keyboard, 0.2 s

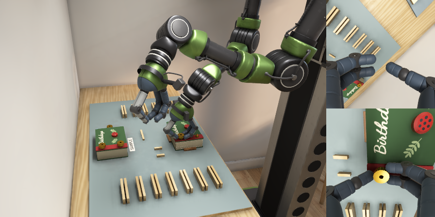R 76 604 877, 0 100 0, 93 0 36, 18, tips 0 -19 130, 12 16 131, -12 15 131. L -30 372 609, -8 98 -20, -59 -21 -78, 16, tips 0 17 129, 12 -16 131, -12 -16 131. Base. Camera 1484, 1 48 88, 100 -1 0

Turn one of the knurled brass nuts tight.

R> d1 s1 e17 x17 thumb 0 9 -4 index 0 -6 -3 middle 0 -6 -3 L> x1
